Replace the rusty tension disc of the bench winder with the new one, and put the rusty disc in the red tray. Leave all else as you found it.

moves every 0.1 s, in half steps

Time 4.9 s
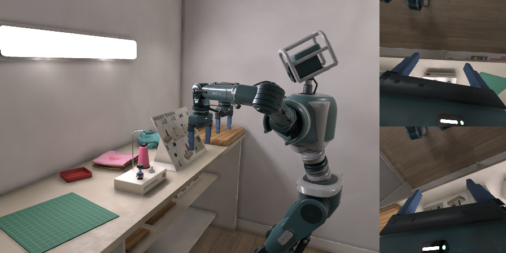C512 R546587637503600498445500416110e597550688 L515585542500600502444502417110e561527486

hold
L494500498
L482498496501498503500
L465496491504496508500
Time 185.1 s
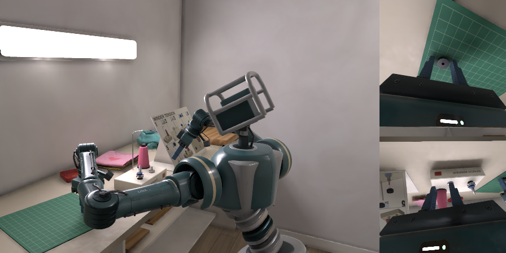C512 R486605577451587509484501401031e559577629 L415637505500600502451502413040e443598439

hold
L500500500
L500500500500500500493
hold
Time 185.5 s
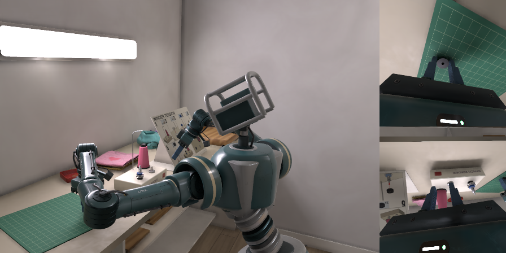C512 R486605577451587509484501401031e559577629 L415637505500600502451502413028e443598439

L500500500500500500493
hold
hold
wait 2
L499496502
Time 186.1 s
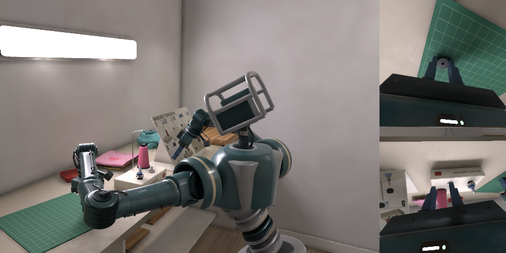C512 R486605577451587509484501401031e559577629 L415637505500600502451502413026e443598439

L499490502
L499478502
L500470500
L502462501500498500500
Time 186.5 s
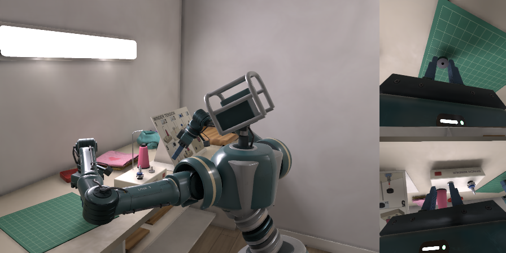C512 R486605577451587509484501401031e559577629 L415632505500600502451502413026e442596439

L505458504500492500500
L512460515500482500500
L519466524500472500500e495466515
L522466527500468500500
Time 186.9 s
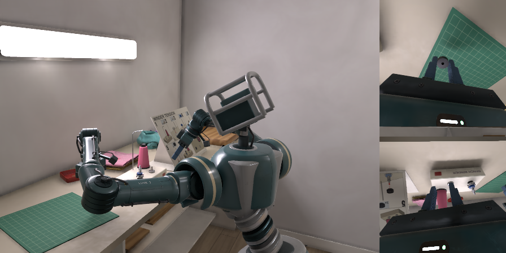C512 R486605577451587509484501401031e559577629 L418623510499600502466501406026e441589441

L524464528501466498500
L523462530501466498500
L521464529500466500500
L519466528500466500500
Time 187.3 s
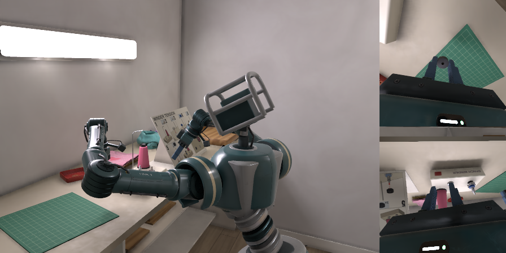C512 R486605577451587509484501401031e559577629 L422616517499600501491501400026e441579445

L519468528500466500500
L521466531500466500500
L522466532500466500500
L527476536502466501500
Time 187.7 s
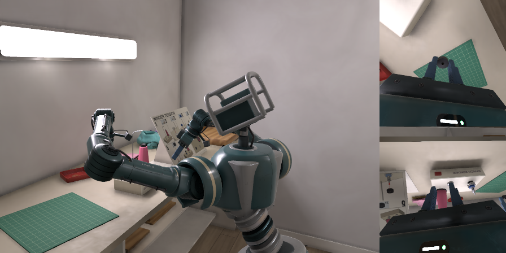C512 R486605577451587509484501401031e559577629 L426609523499600501513501401026e442570451

L531486539502466501500e501470526
L533490544501466498500
L534494547501466498500
L533494544500466500500
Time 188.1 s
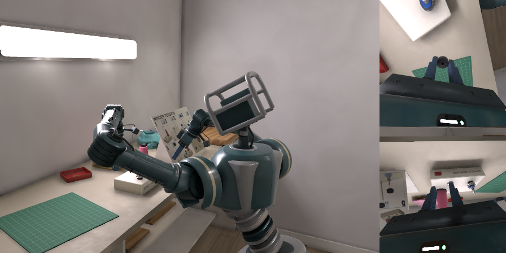C512 R486605577451587509484501401031e559577629 L433606534499600501541501409026e443562457

L534496542500466500500
L533496544502466501500
L535494545502466501500
L535494543501466498500
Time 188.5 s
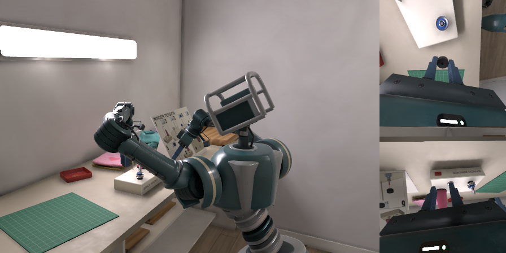C512 R486605577451587509484501401031e559577629 L439606543498600501561502421026e445554465

L533494544501466498500
L533494544500466500500e513474541
L535496545500466500500e511478540
L532504540502470501500e505486538
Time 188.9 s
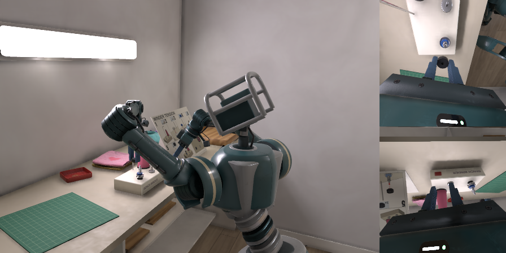C512 R486605577451587509484501401031e559577629 L447604554498600500581502441026e448547475

L527510536502476501500e497496533
L519516524500482500500e496502524
L510518514500490500500
L504514506
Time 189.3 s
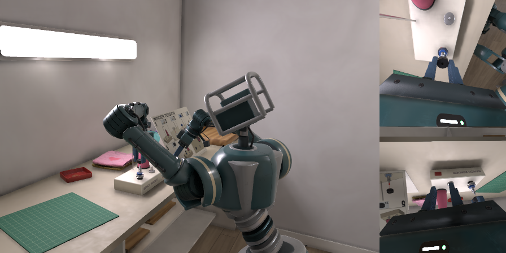C512 R486605577451587509484501401031e559577629 L450607558498600500587502451026e448547480

L502510501
L500506500
hold
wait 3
L499502497
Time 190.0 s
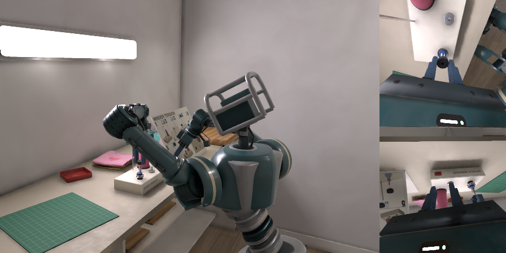C512 R486605577451587509484501401031e559577629 L450609558498600500587502451026e448547480

L499504497
hold
L500504500
L500506500
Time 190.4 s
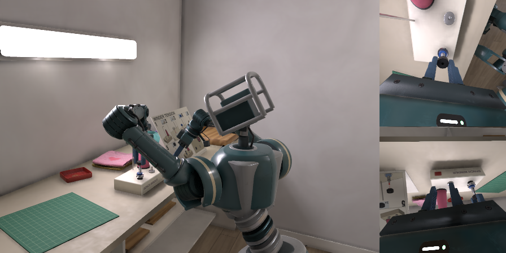C512 R486605577451587509484501401031e559577629 L450610558498600500587502451026e447547480

L500506500
L500506500
L500506500
L502506501
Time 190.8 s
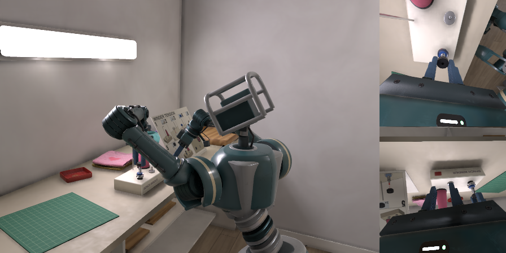C512 R486605577451587509484501401031e559577629 L450611558498600500587502451026e447548480

L502506501
L500506500
hold
hold
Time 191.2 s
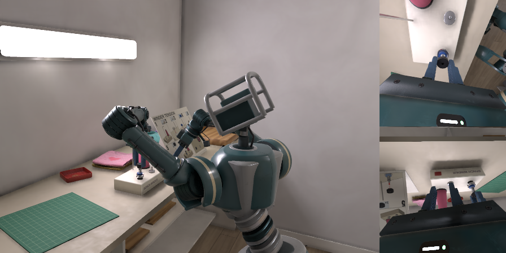C512 R486605577451587509484501401031e559577629 L450612558498600500587502451026e447548480

L500502500500518500500
L500502500500542500500
L500502500500568500500
L500502500500588500500
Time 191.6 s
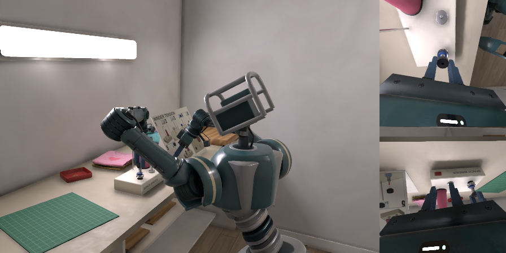C512 R486605577451587509484501401031e559577629 L451612558498600501569502428026e445549480

L500502500501596498500e477528500
L500502500500598500500
L500502500500598500500
L501502498498598499500e482524502
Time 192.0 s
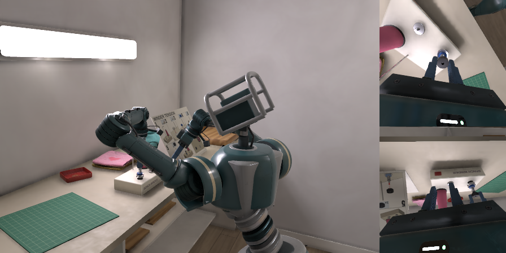C512 R486605577451587509484501401031e559577629 L452612557499600502514502401026e441554480

L501502498498598499500
L501502498500596500500
L501502498500596500500
L501502498498598499500e485522505
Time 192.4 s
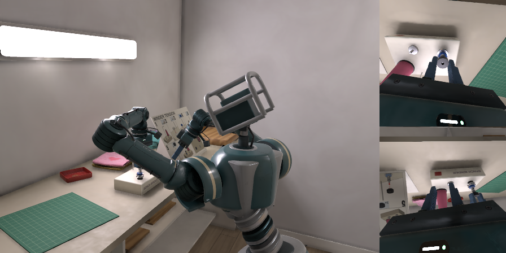C512 R486605577451587509484501401031e559577629 L453612555500600502437502422026e439558481

L501502498498598499500
L501502498500596500500
L501502498500596500500e490520505
L501504498498598499500
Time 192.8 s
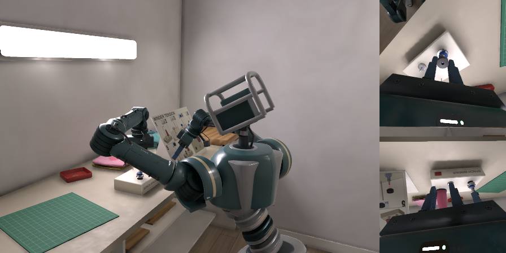C512 R486605577451587509484501401031e559577629 L452612553501600502403502474026e436563481

L501504498498598499500e499502502
L501504498499596502500
L501504498499596502500
L501504498498598499500e500498500
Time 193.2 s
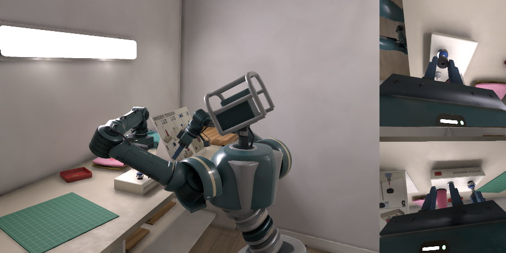C512 R486605577451587509484501401031e559577629 L450612552502600500415501553026e435564482

L499502497498596499500
L499502497499598502500e502498501
L499502497499596502500
L499502497499596502500
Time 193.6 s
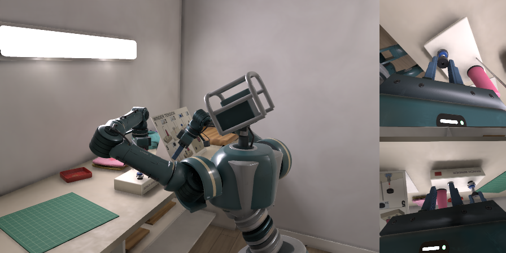C512 R486605577451587509484501401031e559577629 L448612553501600499472501596026e436564482

L499502497500598500500e500500500
L501502498500594500500
L500502500499576502500
L500502500500556500500
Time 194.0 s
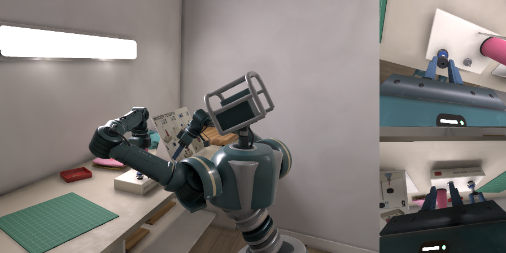C512 R486605577451587509484501401031e559577629 L447612554500600498536502593026e435564482

L500502500500532500500
hold
hold
L500502500500498500514
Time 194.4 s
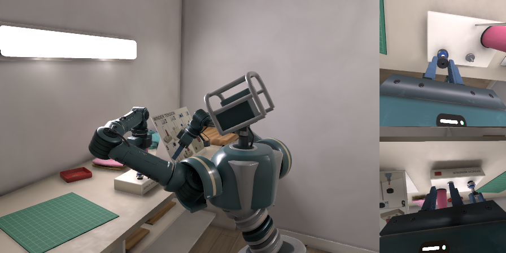C512 R486605577451587509484501401031e559577629 L447612555500600498550502587026e435565482

L500502500500498500509
hold
L500500500
hold
hold
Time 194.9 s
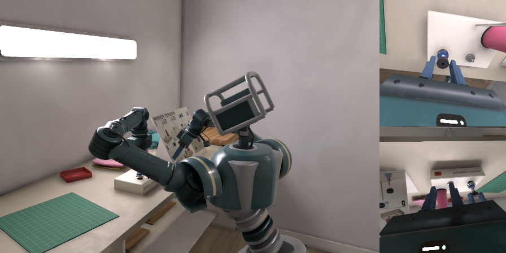C512 R486605577451587509484501401031e559577629 L447612555500600498549502587035e435565482

L500500500500478500500
L500498500500454500500
L500498500500426500500
L500498500500406500500
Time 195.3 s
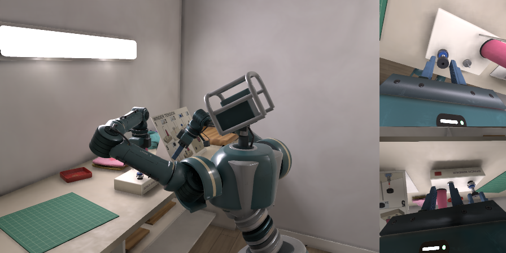C512 R486605577451587509484501401031e559577629 L447612554500600498527502596035e436563481

L500500500500398500500
L500500500500394500500
L500500500500394500500e511482498
L500500500500396500500
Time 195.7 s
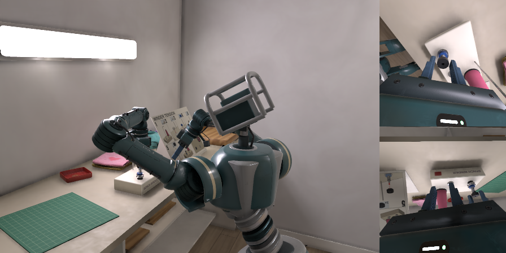C512 R486605577451587509484501401031e559577629 L449612552501600499445502583035e439558481

L500500500500394500500
L500498500500396500500
L500500500500396500500e513482498
L500500500500396500500
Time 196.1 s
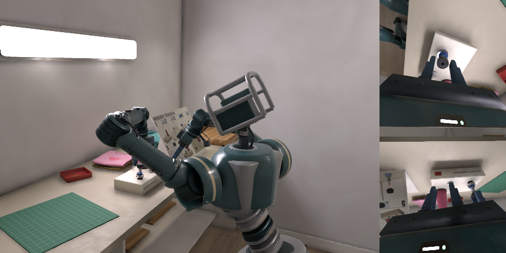C512 R486605577451587509484501401031e559577629 L451612552501600500404501529035e442553480

L500500500500394500500e513484498
L500498500500394500500e504494499
L500500500500394500500e503496499
L500500500500396500500e499500497
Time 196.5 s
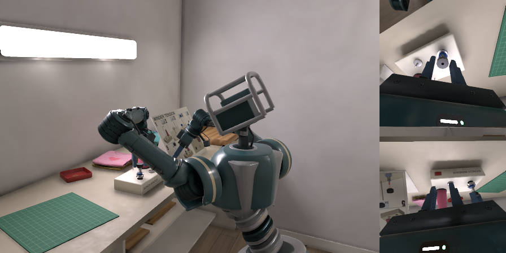C512 R486605577451587509484501401031e559577629 L453612554501600501417501444035e444551480

L500500500500396500500e496504499
L500500500500394500500e498500499
L500500500500396500500e501500498
L500500500500396500500e503498499
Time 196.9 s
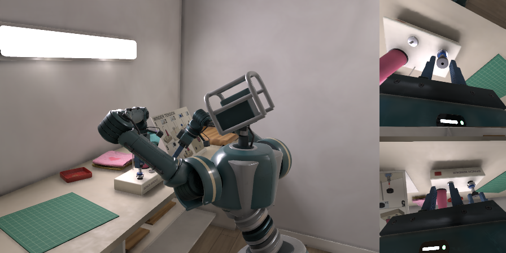C512 R486605577451587509484501401031e559577629 L453612556500600501481501402035e444551480

L500500500500396500500e501500498
L500498500502394501500e501498498
L500500500500394500500e496504499
L500500500500400500500
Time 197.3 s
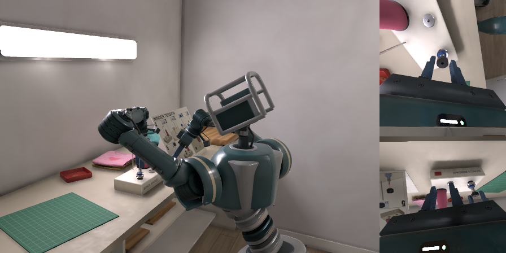C512 R486605577451587509484501401031e559577629 L451612558499600501548502412035e444551480

L500500500500418500500e509490499
L500498500500440500500
L500500500500468500500
L500500500
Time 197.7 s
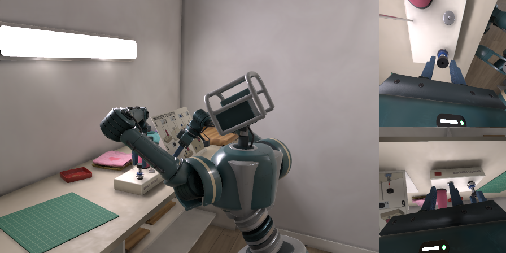C512 R486605577451587509484501401031e559577629 L450612558498600500587502451035e445549480

hold
hold
L500500500500500500493
hold
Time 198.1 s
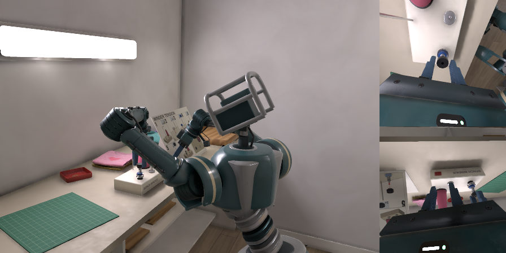C512 R486605577451587509484501401031e559577629 L450612558498600500587502451030e446549480

L500500500500500500493
hold
L501500498500500500493
hold
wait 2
